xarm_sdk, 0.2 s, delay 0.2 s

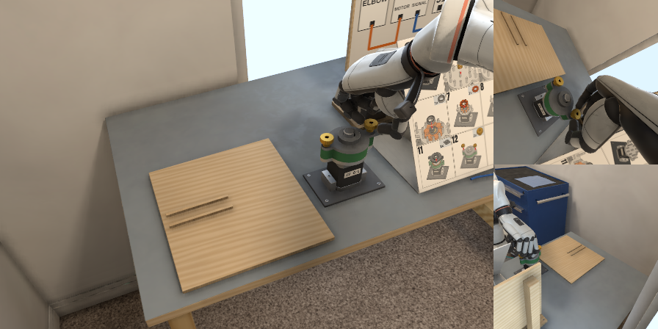R 549 -206 125, 6 -27 -96, 98 22 -1, 14, tips 24 41 155, 24 92 156, 9 61 105, -14 57 93, -31 56 83. Camera 107 315 635, 65 -35 -67, -53 -85 -7
arm.set_servo_cartesian([549.1, -206.1, 124.9, -179.7, 16.0, 102.9])
arm.set_gripper_position(88)
arm.move_thumb(24.0, 41.3, 154.6)
arm.move_index(24.4, 92.2, 156.2)
arm.move_middle(9.1, 61.4, 104.8)
arm.move_ring(-13.6, 57.3, 92.8)
arm.move_little(-30.8, 56.0, 83.0)

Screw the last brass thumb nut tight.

arm.set_servo_cartesian([553.2, -204.5, 125.1, -179.7, 15.4, 125.6])
arm.set_gripper_position(78)
arm.move_thumb(24.0, 43.9, 154.6)
arm.move_index(24.2, 89.5, 156.1)
arm.move_middle(9.1, 61.6, 105.5)
arm.move_ring(-14.6, 56.9, 93.7)
arm.move_little(-29.7, 55.1, 84.3)
